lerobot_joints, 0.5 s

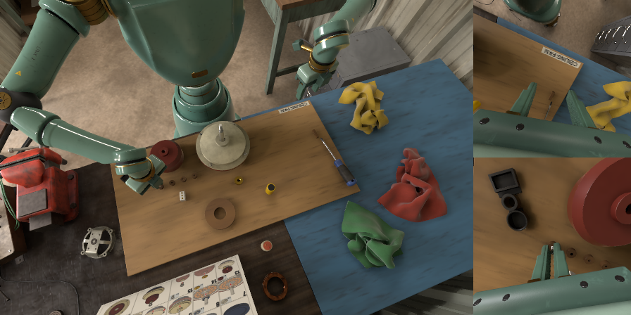R joints 80 49 -92 100 100 -90 45, 480 -253 45, 0 0 -100, -57 82 0, 8. L joints 70 70 -63 128 122 -118 -75, 386 306 172, -1 0 -100, -17 98 1, 54. Torso joints 291. Base. Camera 770 -78 801, -36 13 -93, 34 94 0
{"right_j1.pos": 79.5, "right_j2.pos": 49.1, "right_j3.pos": -92.1, "right_j4.pos": 100.1, "right_j5.pos": 100.5, "right_j6.pos": -90.2, "right_j7.pos": 45.3, "right_grip.pos": 7, "left_j1.pos": 70.2, "left_j2.pos": 69.8, "left_j3.pos": -63.1, "left_j4.pos": 127.9, "left_j5.pos": 121.8, "left_j6.pos": -117.9, "left_j7.pos": -74.9, "left_grip.pos": 49, "t1.pos": 291.2, "forward.pos": 0.0, "left.pos": 0.0, "turn_left.pos": 0.0}

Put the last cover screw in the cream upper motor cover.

{"right_j1.pos": 90.8, "right_j2.pos": 46.9, "right_j3.pos": -93.6, "right_j4.pos": 110.2, "right_j5.pos": 111.7, "right_j6.pos": -99.4, "right_j7.pos": 71.8, "right_grip.pos": 0, "left_j1.pos": 70.1, "left_j2.pos": 69.8, "left_j3.pos": -63.1, "left_j4.pos": 127.8, "left_j5.pos": 121.8, "left_j6.pos": -117.8, "left_j7.pos": -74.9, "left_grip.pos": 49, "t1.pos": 291.3, "forward.pos": 0.0, "left.pos": 0.0, "turn_left.pos": 0.0}
